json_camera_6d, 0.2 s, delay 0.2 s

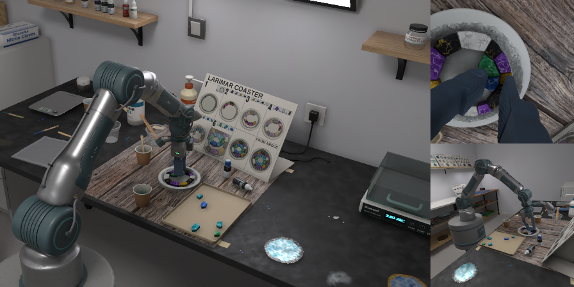R -125 89 1895, -3 76 65, 13 -64 76, 20. Base. Camera 1034, 5 -87 -49
{"arm": {"position": [-0.125, 0.089, 1.895], "rotation": [-0.991, -0.105, 0.078, 0.127, -0.642, 0.756], "gripper": 0.020}, "base": [0.000, 0.000, 0.000]}

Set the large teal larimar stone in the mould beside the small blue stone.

{"arm": {"position": [-0.118, 0.093, 1.857], "rotation": [-0.998, -0.049, -0.038, 0.005, -0.668, 0.744], "gripper": 0.020}, "base": [0.000, 0.000, 0.000]}
